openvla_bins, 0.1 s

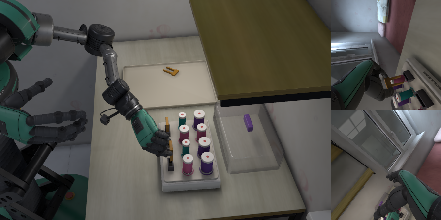R -194 -20 644, 72 -38 57, 67 58 -46, 96, tips 15 -12 123, 21 106 124, 4 106 125, -13 107 122, -28 104 102. L 7 109 1008, 78 41 48, -6 -71 71, 21, tips 17 -20 125, 15 -69 126, 7 -44 67, -10 -41 60, -21 -40 54. Base. Camera 946, -3 -70 -71

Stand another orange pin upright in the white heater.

128 128 128 128 128 128 255 128 128 128 128 128 128 128 128 128 128 128 128 128 128 128 128 128 128 128 128 128 17 128 128 128 128 128 128 128 128 128 128 128 128 128 128 128 128 128 128
